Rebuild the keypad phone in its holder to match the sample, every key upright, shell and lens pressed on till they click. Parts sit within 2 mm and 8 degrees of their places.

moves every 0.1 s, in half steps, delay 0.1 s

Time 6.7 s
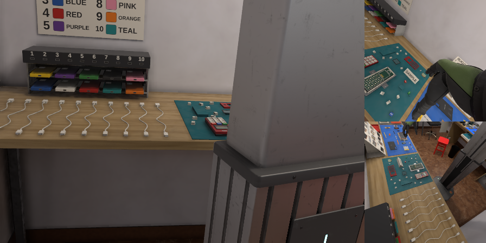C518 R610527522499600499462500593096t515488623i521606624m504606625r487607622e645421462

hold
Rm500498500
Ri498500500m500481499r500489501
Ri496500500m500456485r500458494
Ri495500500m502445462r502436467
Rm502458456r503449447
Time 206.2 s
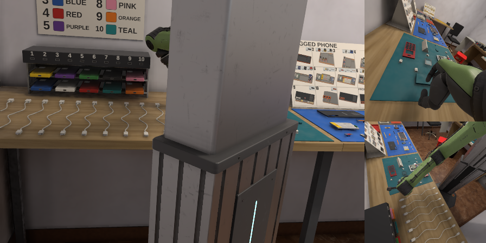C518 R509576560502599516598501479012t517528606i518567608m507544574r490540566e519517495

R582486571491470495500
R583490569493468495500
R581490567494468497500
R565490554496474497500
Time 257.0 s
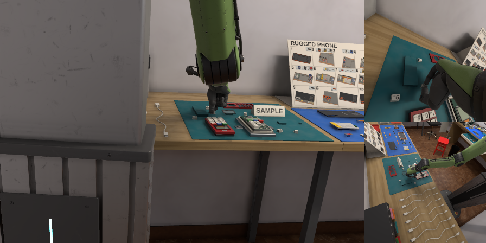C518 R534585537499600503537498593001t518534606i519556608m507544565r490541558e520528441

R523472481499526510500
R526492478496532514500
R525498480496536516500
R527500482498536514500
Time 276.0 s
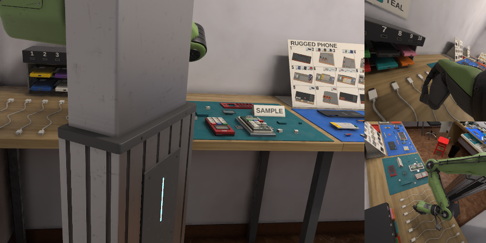C518 R449576541497593537572476565001t517534606i518556608m506545564r490543557e504524505

B500500540
R502500498 B500500531
B500500522
B500500512
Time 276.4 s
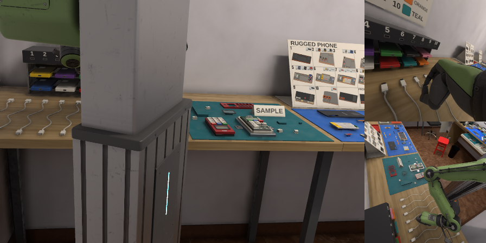C518 R433576539493593536563476574001t517534606i518556608m506545564r490543557e491524510

R502500500 B499500504
B496500502
B491500504
B485500507
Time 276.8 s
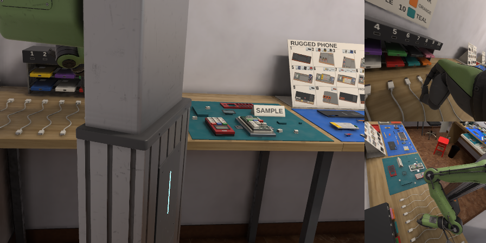C518 R430576538492593536561476575001t517534606i518556608m506545564r490543557e489523511

B480500509
B475500512
R500500500 B470500515
B465499517
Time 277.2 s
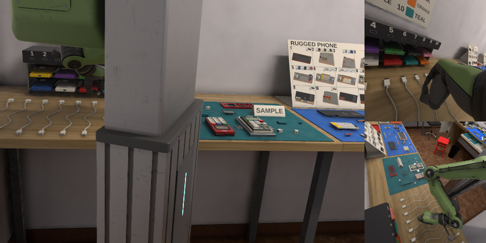C518 R434576535491593536559476577001t517534606i518556608m506545564r490543557e494523510

B460499520
B455499521
B451499523
B447499526
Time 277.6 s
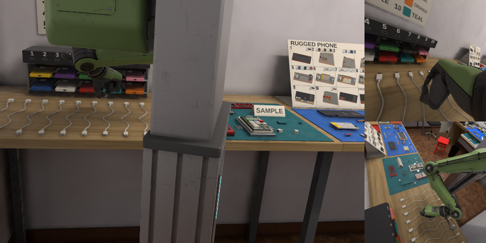C518 R442576529489593535554476580001t517534606i518556608m506545564r490543557e504524508

B444499528
B441498530
B437498532
B434498533
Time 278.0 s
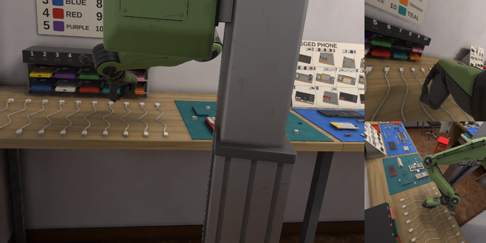C518 R455576522486593534547476585001t517534606i518556608m506545564r490543557e518523506

B432498533
B430498535
R498500500 B428498536
B427497538
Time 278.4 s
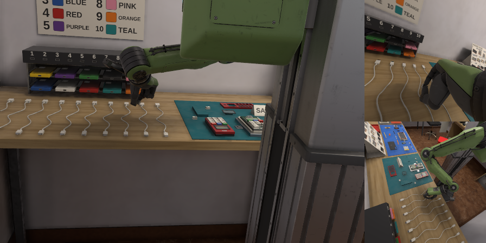C518 R472576515482593533538476589001t517534606i518556608m506545564r490543557e536523505

B425497538
B425497536
B425497536
B425497537
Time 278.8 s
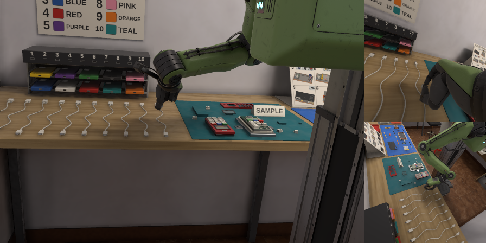C518 R490576509479593531528476593001t517534606i518556608m506545564r490543557e555524506

B425497536
B427497536
B428497536
B429497534
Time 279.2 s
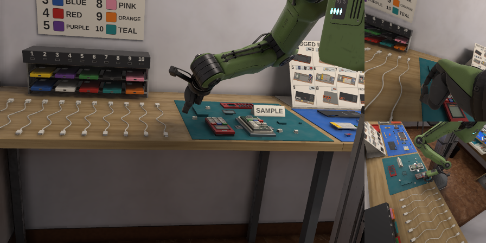C518 R510576505475593528517476596001t517534606i518556608m506545564r490543557e574524510

B431498533
B434498532
R500500500 B437498532
B440498530
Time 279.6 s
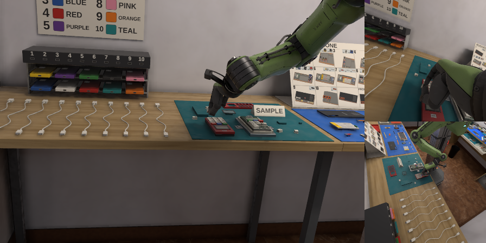C518 R529576503472593525507476597001t517534606i518556608m506545564r490543557e592524515

B443498528
B447498526
B451498524
B455499521
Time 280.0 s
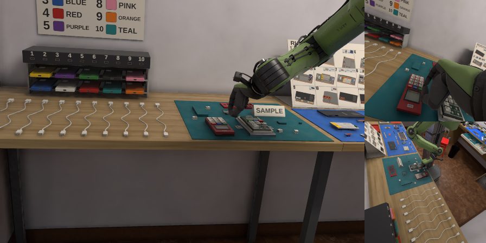C518 R545576503470593522497476597001t517534606i518556608m506545564r490543557e608524522

B459499518
R502500500 B464499516
B469499514
B474499511
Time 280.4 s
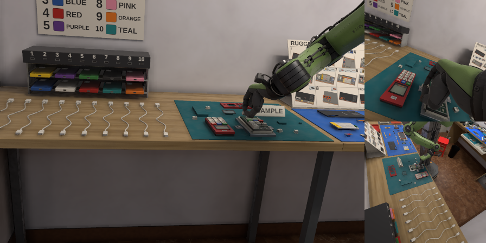C518 R555576504469593521492476597001t517534606i518556608m506545564r490543557e616523525

B479499508
B484500506
B489500504
hold
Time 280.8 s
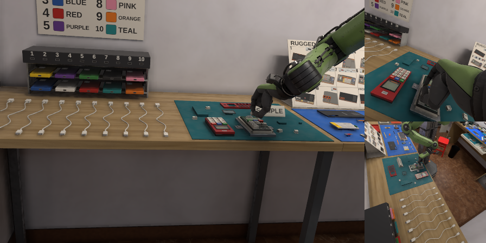C518 R561576505468593520489476596001t517534606i518556608m506545564r490543557e621523528

hold
hold
hold
R500500500
